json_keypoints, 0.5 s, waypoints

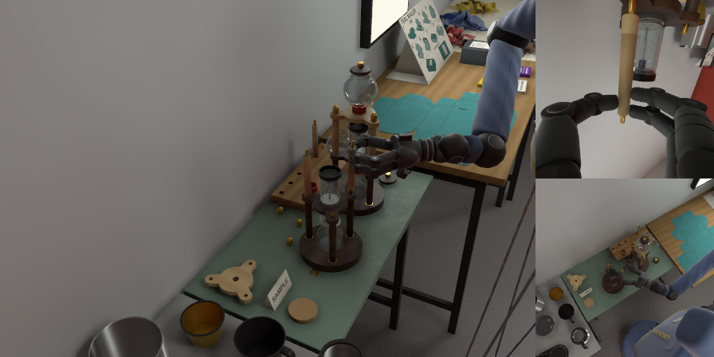R 573 -43 253, 86 52 1, -52 86 -1, 13, tips 0 -20 159, 15 17 159, -15 16 160. Base. Camera 163 998 946, 44 -70 -56, -87 -50 -7
{"arm": {"points": [470.8, -104.6, 251.9, 582.1, -56.9, 253.4, 564.8, -28.3, 253.0], "thumb": [0.0, -19.6, 158.6], "index": [15.2, 16.6, 159.5], "middle": [-15.2, 16.2, 160.4]}, "base": [0.0, 0.0, 0.000]}

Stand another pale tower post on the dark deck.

{"arm": {"points": [470.7, -104.5, 234.6, 578.7, -51.2, 236.1, 568.4, -34.1, 235.8], "thumb": [0.0, -12.6, 154.9], "index": [15.2, 10.9, 157.2], "middle": [-15.2, 9.7, 156.8]}}
